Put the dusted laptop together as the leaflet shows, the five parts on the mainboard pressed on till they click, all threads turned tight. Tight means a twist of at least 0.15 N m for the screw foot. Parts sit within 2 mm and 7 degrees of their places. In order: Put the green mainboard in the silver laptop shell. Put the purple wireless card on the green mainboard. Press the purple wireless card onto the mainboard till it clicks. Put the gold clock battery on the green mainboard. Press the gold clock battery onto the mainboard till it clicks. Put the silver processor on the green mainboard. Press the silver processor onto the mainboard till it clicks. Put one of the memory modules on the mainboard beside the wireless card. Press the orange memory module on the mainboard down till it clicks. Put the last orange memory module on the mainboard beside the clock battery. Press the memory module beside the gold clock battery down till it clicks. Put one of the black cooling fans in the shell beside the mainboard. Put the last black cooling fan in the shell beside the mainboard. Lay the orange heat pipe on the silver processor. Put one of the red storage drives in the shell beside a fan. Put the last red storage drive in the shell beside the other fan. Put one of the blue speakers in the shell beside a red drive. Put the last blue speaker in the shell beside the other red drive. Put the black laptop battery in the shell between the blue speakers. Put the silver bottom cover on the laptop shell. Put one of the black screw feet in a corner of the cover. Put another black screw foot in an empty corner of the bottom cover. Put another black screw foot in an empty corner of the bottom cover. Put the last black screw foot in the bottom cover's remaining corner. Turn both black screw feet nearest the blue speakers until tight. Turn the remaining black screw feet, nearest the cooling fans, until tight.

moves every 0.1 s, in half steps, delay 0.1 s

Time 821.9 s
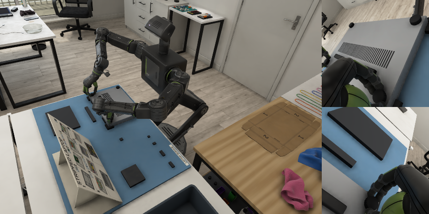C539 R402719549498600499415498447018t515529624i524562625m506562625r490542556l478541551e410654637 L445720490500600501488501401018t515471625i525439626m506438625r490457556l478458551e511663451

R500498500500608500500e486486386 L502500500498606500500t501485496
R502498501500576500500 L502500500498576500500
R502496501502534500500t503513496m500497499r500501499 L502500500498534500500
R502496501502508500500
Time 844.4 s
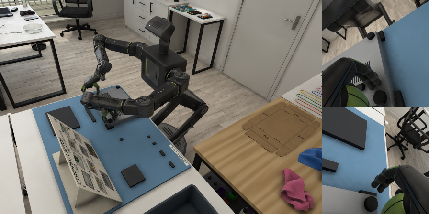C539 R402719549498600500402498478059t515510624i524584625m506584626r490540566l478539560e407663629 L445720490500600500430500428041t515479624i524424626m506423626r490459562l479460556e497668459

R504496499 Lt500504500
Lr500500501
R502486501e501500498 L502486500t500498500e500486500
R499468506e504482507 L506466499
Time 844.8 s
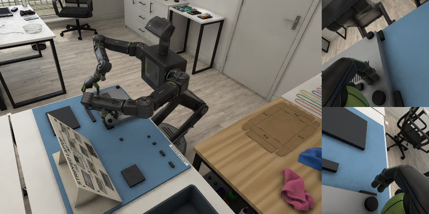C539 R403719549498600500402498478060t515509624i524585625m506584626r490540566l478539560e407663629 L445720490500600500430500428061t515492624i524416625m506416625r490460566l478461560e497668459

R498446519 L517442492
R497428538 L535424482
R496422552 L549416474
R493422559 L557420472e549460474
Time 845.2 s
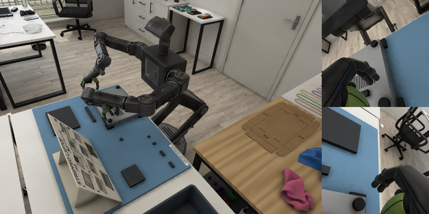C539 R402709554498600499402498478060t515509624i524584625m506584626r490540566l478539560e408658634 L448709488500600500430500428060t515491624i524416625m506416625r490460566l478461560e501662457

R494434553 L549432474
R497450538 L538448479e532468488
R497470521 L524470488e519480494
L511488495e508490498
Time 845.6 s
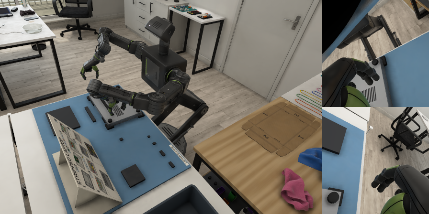C539 R401695565498600499402498478060t515509624i524584625m506584626r490540566l478539560e413655646 L458695482500600500430500428060t515491624i524416625m506416625r490460566l478461560e510655452

R500496502 L502496500
L500498500
hold
hold
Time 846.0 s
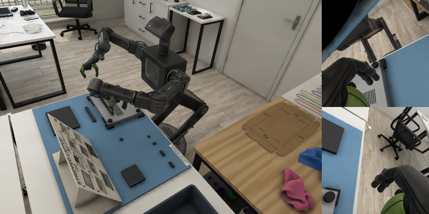C539 R400693566499600500402499478060t515509624i524584625m506584626r490540566l478539560e414655647 L459693481500600500431500428060t515491624i524416625m506416625r490460566l478461560e511653452

hold
hold
hold
hold
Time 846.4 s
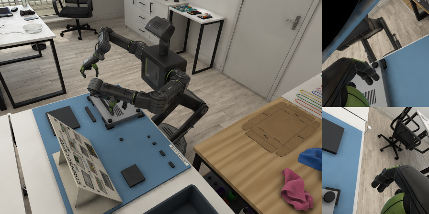C539 R400693566499600500402499478060t515509624i524584625m506584626r490540566l478539560e414655647 L460693481500600500430500428060t515491624i524416625m506416625r490460566l478461560e511653452

hold
hold
hold
hold
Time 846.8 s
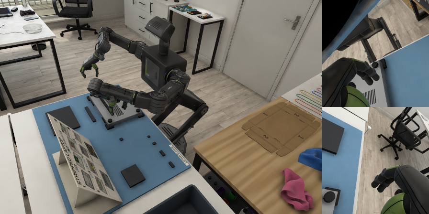C539 R400693566499600500402499478060t515509624i524584625m506584626r490540566l478539560e414655647 L460693481500600500430500428060t515491624i524416625m506416625r490460566l478461560e511653452

done
